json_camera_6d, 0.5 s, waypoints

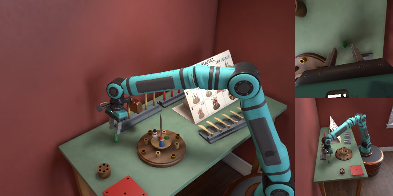R -162 156 1362, -11 90 43, -68 -38 63, 44. Camera 961, -4 -83 -56
{"arm": {"position": [-0.162, 0.156, 1.362], "rotation": [-0.729, 0.221, -0.648, -0.675, -0.385, 0.629], "gripper": 0.044}}

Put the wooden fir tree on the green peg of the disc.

{"arm": {"position": [-0.160, 0.207, 1.394], "rotation": [-0.728, 0.222, -0.649, -0.677, -0.384, 0.628], "gripper": 0.044}}
